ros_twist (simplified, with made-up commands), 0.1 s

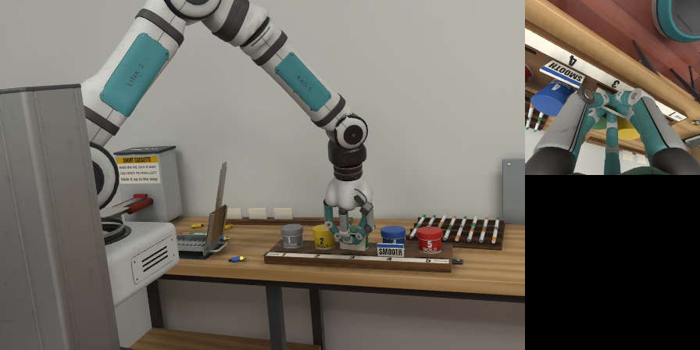R 500 -336 64, 21 7 -98, 35 93 14, 9, tips 0 -13 145, 9 -4 143, 8 8 144, -8 10 145, -14 -3 145. Base. Camera -590 -599 427, 91 38 -18, 37 -92 -9

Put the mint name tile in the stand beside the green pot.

twist: {linear: {x: 0.003, y: 0.003, z: -0.019}, angular: {x: -0.01, y: -0.08, z: 0.00}}
gripper: {position: 0.000}
thumb: {thumb_x: 0.000, thumb_y: 0.000, thumb_z: 0.000}
index: {index_x: 0.000, index_y: 0.000, index_z: 0.000}
middle: {middle_x: 0.000, middle_y: 0.000, middle_z: 0.000}
ring: {ring_x: 0.000, ring_y: 0.000, ring_z: 0.000}
little: {little_x: 0.000, little_y: 0.000, little_z: 0.000}
cmd_vel: {linear: {x: 0.000, y: 0.000}, angular: {z: 0.00}}
